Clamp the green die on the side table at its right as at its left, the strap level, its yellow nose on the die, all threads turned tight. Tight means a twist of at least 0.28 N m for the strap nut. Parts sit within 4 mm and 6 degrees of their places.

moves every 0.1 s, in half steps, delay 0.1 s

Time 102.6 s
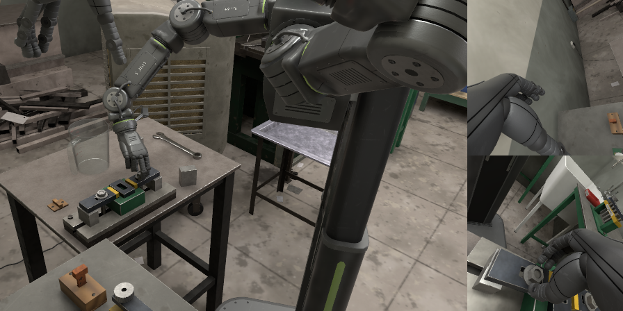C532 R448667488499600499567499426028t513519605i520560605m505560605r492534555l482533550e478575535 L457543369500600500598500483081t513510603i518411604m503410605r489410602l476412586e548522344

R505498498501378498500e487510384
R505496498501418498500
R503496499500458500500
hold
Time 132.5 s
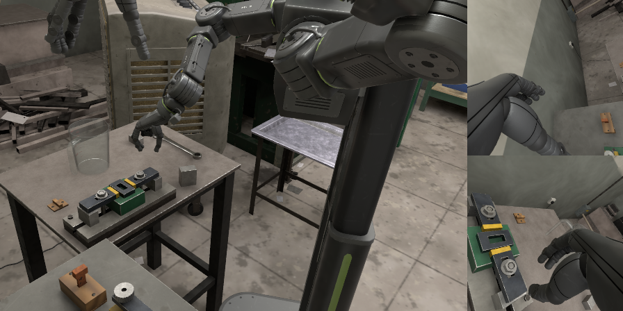C532 R453651495500600500401500512030t512518605i520561605m505561605r492534556l482533550e493579562 L463543375500600500599500483081t513510603i518411604m503410605r489410602l476412586e554522350

hold
hold
Rt501497500i500503501m500497499
Rt500489501i498512502m499487491
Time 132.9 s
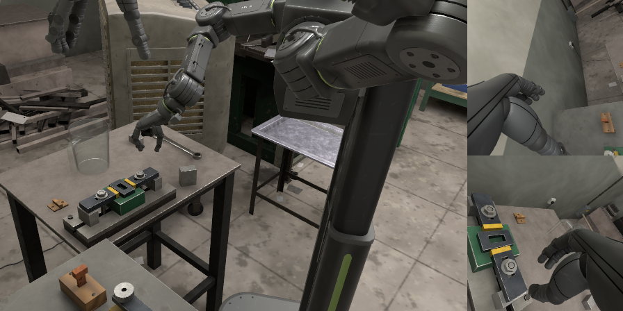C532 R454651495500600500401500512030t512518605i520561605m505561605r492534556l482533550e494579562 L463543375500600500599500483081t513510603i518411604m503410605r489410602l476412586e554522350

Rt500479500i496521500m499478476
Rt500476499i495523498m500482467
Rt501482498i495516497m501490472
hold
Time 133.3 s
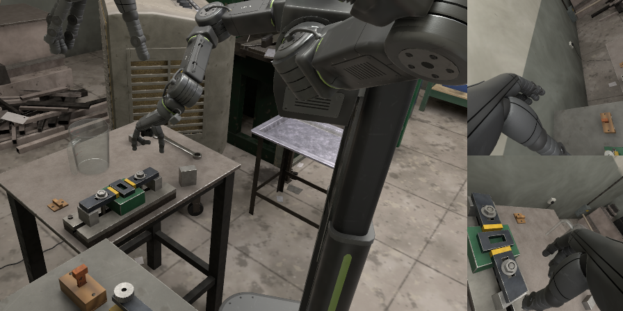C532 R454651495500600500401500512049t512499605i516582606m504539581r492534556l482533550e494579562 L463543375500600500599500483081t513510603i518411604m503410605r489410602l476412586e554522350

Rm501498494
Rm500500495
R501500503t500501501i500498501
R504504518500494500500t500507501i500493501
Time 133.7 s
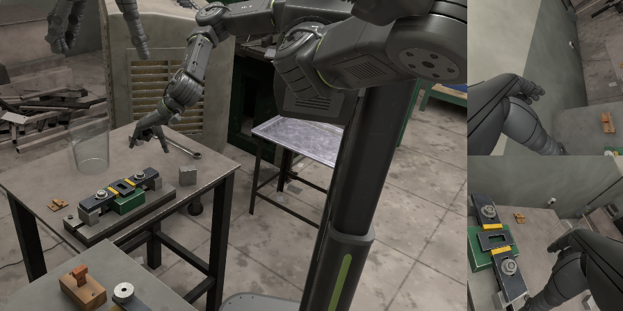C532 R454651495500600500401500512060t513490604i513589604m505536565r492534556l482533550e494579562 L463543375500600500599500483081t513510603i518411604m503410605r489410602l476412586e554522350

R508510538500488500500t500510498i500489496
R510520568500476500500t500511494i500489492
R513530592500468500500i500488487e557478577
R517538616500460500500i500489490e574472588
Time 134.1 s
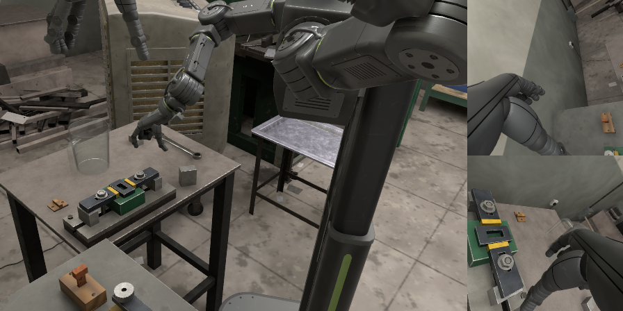C532 R454652500500600500400500506044t512500602i513576601m505537562r492534556l482533550e496579567 L463543375500600500599500483081t513510603i518411604m503410605r489410602l476412586e554522350

R518540631500454500500i500490495e583466588
R521542639499450502500t499497490i501492499e585464580
R520544641499450502500t499501488
R523546640500450500500t500508491i500498500
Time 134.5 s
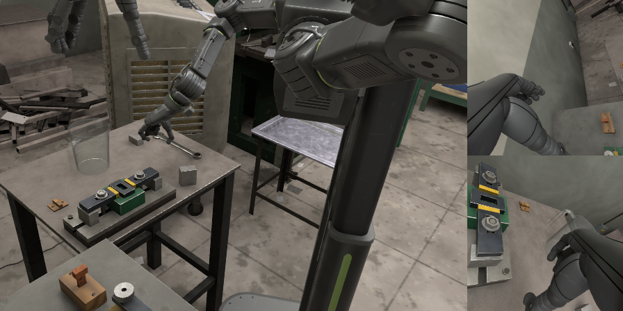C532 R456658519500600500402500482032t514505599i513563592m505537562r492534556l482533550e509574580 L463543375500600500599500483081t513510603i518411604m503410605r489410602l476412586e554522350

R521544639500450500500t501510495
R521544639500450500500i500499500
R520544641500450500500t499500500i500496499m500500499r500500499l500500499
R518542640500450500500t499497500i500500499m500499500r500501500l501500500
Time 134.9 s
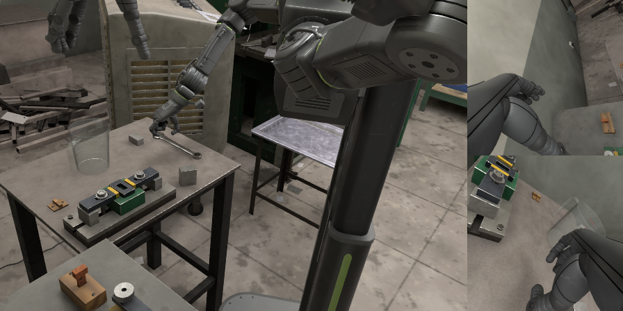C532 R459666541500600500410500456021t514515591i514561592m505537562r492534556l482533550e518569587 L463543375500600500599500483081t513510603i518411604m503410605r489410602l476412586e554522350

R518542640500450500500t500503499i500501500m500500501r500501500e493504496
R516540630500452500500t500503499i500499500m500500501r499500500e498524495
R518538617500456500500t501507498i501494498m500500498r500500498l500500498e505544494
R517540585501468498500t501502500i500501500m500500499r500499500l499500500e503552490
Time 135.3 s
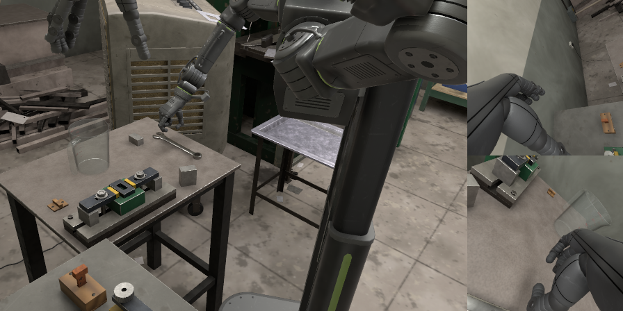C532 R461673563499600500426499433019t513516591i514560591m505537563r492534555l483533550e518568588 L463543375500600500599500483081t513510603i518411604m503410605r489410602l476412586e554522350

R513540549t500501500e505552489
R508532520501492498500m500500501r500500501l500500501
hold
hold
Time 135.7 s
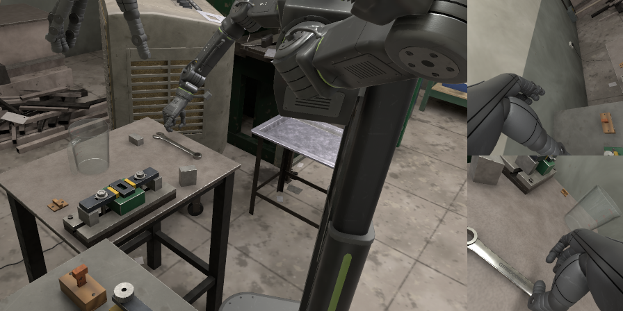C532 R463679574500600500436500423017t514518590i514560591m505536562r492533555l482533550e519576586 L463543375500600500599500483081t513510603i518411604m503410605r489410602l476412586e554522350

hold
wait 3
R500498500
R498498499
hold
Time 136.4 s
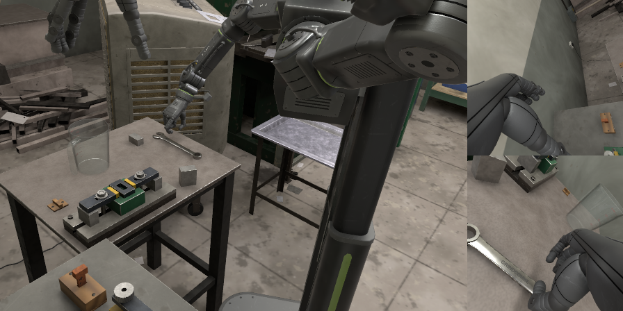C532 R463680574500600500436500423017t514518590i514560591m505536562r492534555l482533550e519577586 L463543375500600500599500483081t513510603i518411604m503410605r489410602l476412586e554522350

hold
hold
R503516499
R505534498
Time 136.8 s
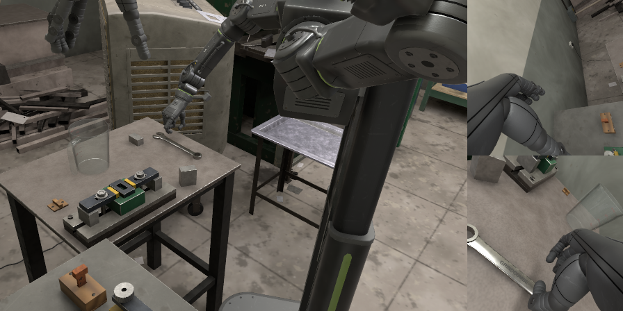C532 R463680574500600500436500423017t514518590i514560591m505536562r492534555l482533550e519577586 L463543375500600500599500483081t513510603i518411604m503410605r489410602l476412586e554522350

R505552498499500502500e499554479
R504560500e500562473
R504558500
R504552500
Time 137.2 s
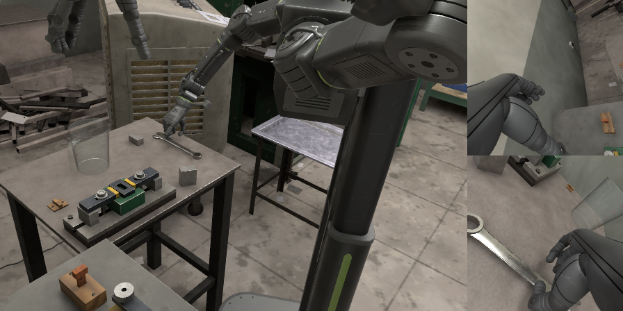C532 R463688574500600500436500423017t514518590i514560591m505536562r492534555l482533550e518584583 L463543375500600500599500483081t513510603i518411604m503410605r489410602l476412586e554522350

R503542499
R503532499
hold
R503508499
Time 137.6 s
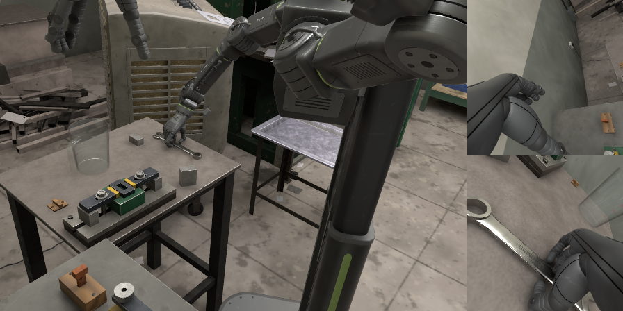C532 R463695574500600499436499423017t514518590i514560591m505536562r492534555l482533550e517592579 L463543375500600500599500483081t513510603i518411604m503410605r489410602l476412586e554522350

hold
Ri500501502
Rt501499501
hold
Rt501504501i500496502
Ri500496501
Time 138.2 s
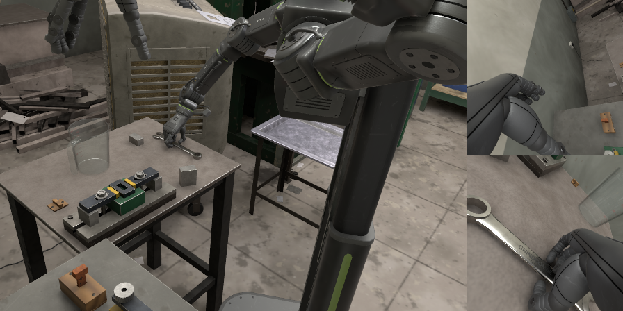C532 R463695574499600500436499423017t514518590i514560591m505536562r492534555l482533550e517592578 L463543375500600500599500483081t513510603i518411604m503410605r489410602l476412586e554522350

Ri500496501
Rt500503500i500496501
Ri500496501
Rt500502501i500496501
